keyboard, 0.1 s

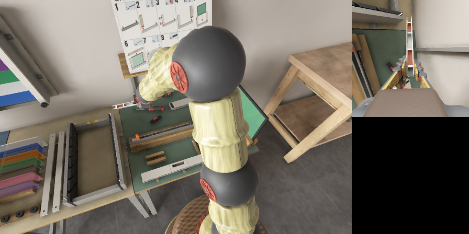R -183 668 629, -28 78 56, -17 -62 77, 18. Base. Head -19 52. Camera 867, 0 79 62, 100 0 0

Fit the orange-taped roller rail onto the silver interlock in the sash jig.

> a4 r5 w3 e1 l4 x18
